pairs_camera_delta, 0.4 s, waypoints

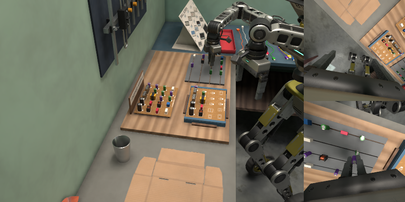R 328 -212 1608, 4 80 60, 28 57 -77, 13. L 335 -51 1008, 3 80 60, -32 -56 76, 110. Base. Camera 905, -3 -80 -60

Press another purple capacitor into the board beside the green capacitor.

R: position x=-17 y=+33 z=-44 rotation rx=-1.3 ry=-34.9 rz=-26.4 grip=-13 | L: position x=+0 y=+0 z=+0 | base forward=+0 left=+0 turn_left=+0.0
